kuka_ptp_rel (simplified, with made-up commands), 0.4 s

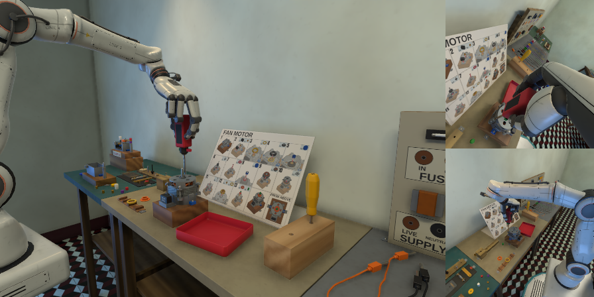R joints -1 9 90 -72 106 66, 570 -133 268, -3 -3 -100, -7 -100 4, 35, tips 20 37 176, 33 93 178, 9 95 178, -15 61 79, -32 60 72. Torso joints 398. Base. Camera -80 -742 366, 81 56 -17, 57 -82 -1

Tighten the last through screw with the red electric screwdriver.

PTP_REL {A1 0.03, A2 -3.01, A3 3.36, A4 2.13, A5 -6.61, A6 -2.23}
GRIP(20.1)
SET_thumb({thumb_x -1.7, thumb_y 0.1, thumb_z -0.5})
